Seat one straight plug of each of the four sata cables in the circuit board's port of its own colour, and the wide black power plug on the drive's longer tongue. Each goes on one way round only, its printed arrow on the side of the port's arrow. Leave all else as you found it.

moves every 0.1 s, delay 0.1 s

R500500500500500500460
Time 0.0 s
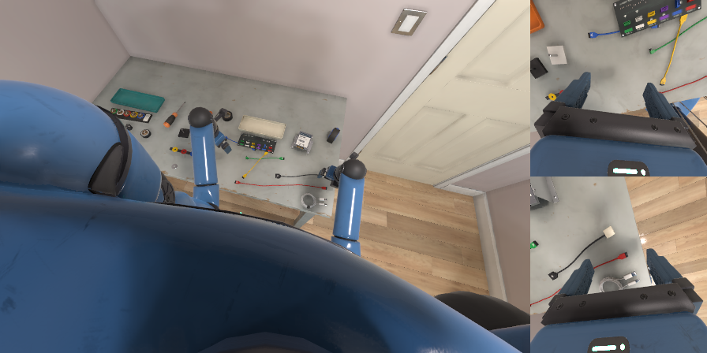C568 R572697327503597525592508461094e557651234 L450682363504597523574512434094e453651275

R497494500501500500460 L494497502
R491485501503500500460 L485493506
R478478503504501502500 L473488511
R463476504504501506460 L462483515
R452478505501502511500 L455481517
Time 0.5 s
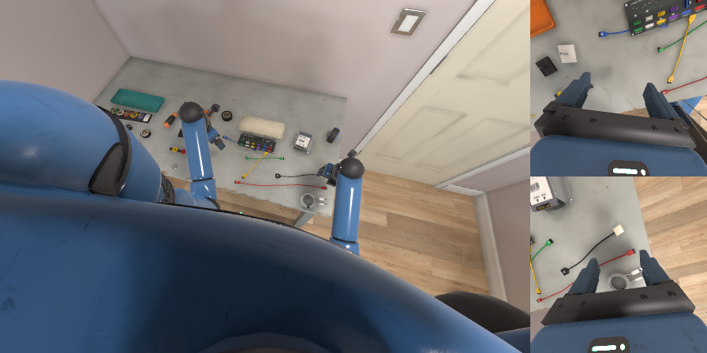C568 R565690328501595530591512461064e556651233 L441678367505597523574512434094e451650279

R446480507498502515500 L451479519
R443483508494502517500 L451478520
R442485508490502517500 L451478520
R442486508486502516500 L451479519
R442487507484502515500 L450478519
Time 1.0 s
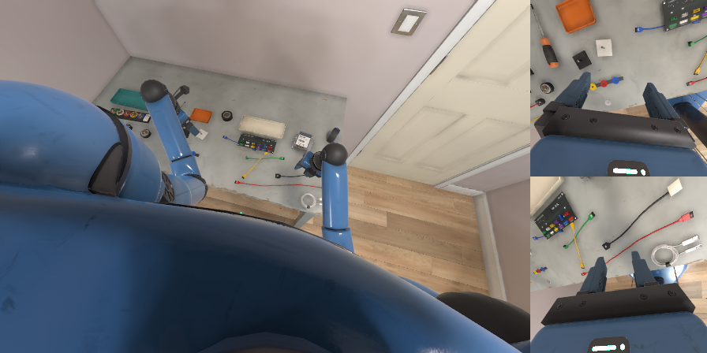C568 R535680331475595520583532454046e554650241 L414666377505597523574512434094e441644296

R442488507482502513500 L450478519
R442489507480501510500 L451478519
R443489507479501507500 L455480518
R444490507479501505500 L462483515
R444491507479501502500 L471486511
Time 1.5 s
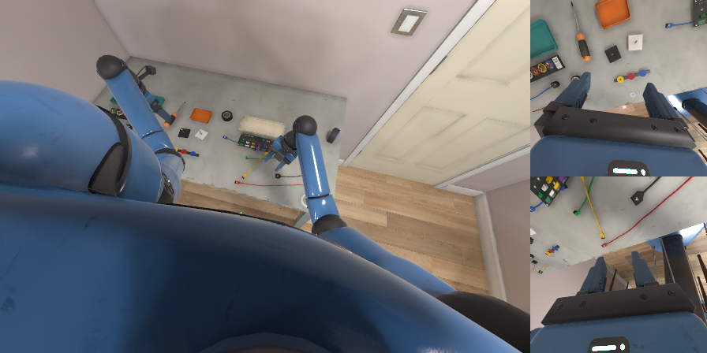C568 R503674335458590488576527440046e546642264 L387655387505597522574511434094e425631311

R445491507479501500500 L480490508
R451492506482500498500 L489494505
R459493506487500497500
R471495504492501497500 L499499499
R483497502495501498500
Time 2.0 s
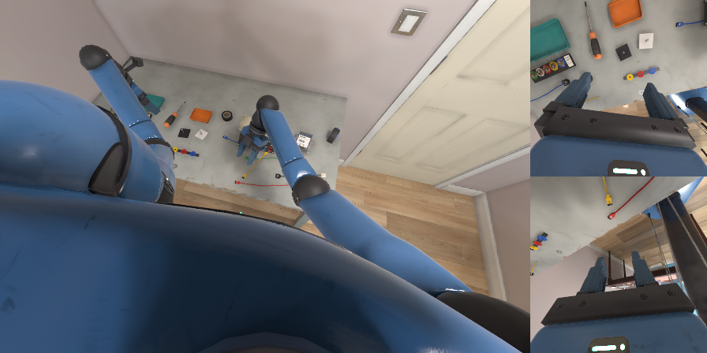C568 R477670338461583459576504435046e531622286 L380651391505597522574512434094e418624316

R492498501497500499500
L501499500
hold
R500500500
hold
R500502500 L500502499
